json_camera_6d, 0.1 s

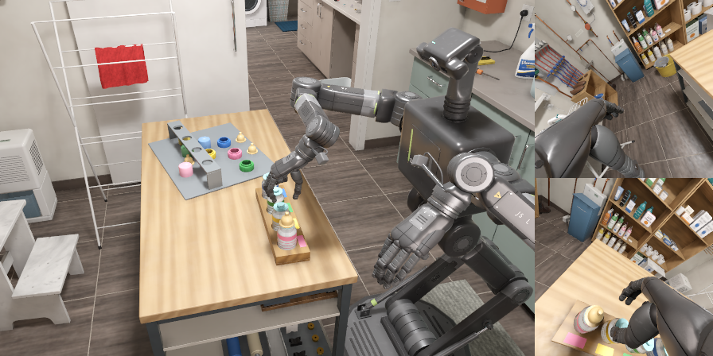R 49 53 1288, 1 85 53, -100 5 -7, 47, tips 15 15 125, 24 77 125, 6 78 126, -10 42 59, -22 40 54. L 267 171 876, 2 83 56, 89 -26 37, 96, tips 15 12 123, 21 -106 124, 4 -106 125, -13 -107 122, -28 -104 102. Base. Camera 950, -2 -83 -55
{"right": {"position": [0.049, 0.053, 1.288], "rotation": [0.083, 0.528, -0.845, -0.996, 0.052, -0.065], "gripper": 0.047, "thumb": [0.015, 0.015, 0.125], "index": [0.024, 0.077, 0.125], "middle": [0.006, 0.078, 0.126], "ring": [-0.010, 0.042, 0.059], "little": [-0.022, 0.040, 0.054]}, "left": {"position": [0.267, 0.171, 0.876], "rotation": [-0.452, -0.491, 0.745, 0.892, -0.264, 0.368], "gripper": 0.096, "thumb": [0.015, 0.012, 0.123], "index": [0.021, -0.106, 0.124], "middle": [0.004, -0.106, 0.125], "ring": [-0.013, -0.107, 0.122], "little": [-0.028, -0.104, 0.102]}, "base": [0.000, 0.000, 0.000]}

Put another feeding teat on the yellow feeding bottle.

{"right": {"position": [0.036, 0.021, 1.348], "rotation": [-0.004, 0.535, -0.845, -1.000, 0.006, 0.008], "gripper": 0.049, "thumb": [0.015, 0.014, 0.125], "index": [0.024, 0.079, 0.125], "middle": [0.006, 0.079, 0.125], "ring": [-0.010, 0.041, 0.064], "little": [-0.021, 0.039, 0.057]}, "left": {"position": [0.267, 0.170, 0.877], "rotation": [-0.452, -0.490, 0.745, 0.892, -0.263, 0.369], "gripper": 0.096, "thumb": [0.015, 0.012, 0.123], "index": [0.021, -0.106, 0.124], "middle": [0.004, -0.106, 0.125], "ring": [-0.013, -0.107, 0.122], "little": [-0.028, -0.104, 0.102]}, "base": [0.000, 0.000, 0.000]}
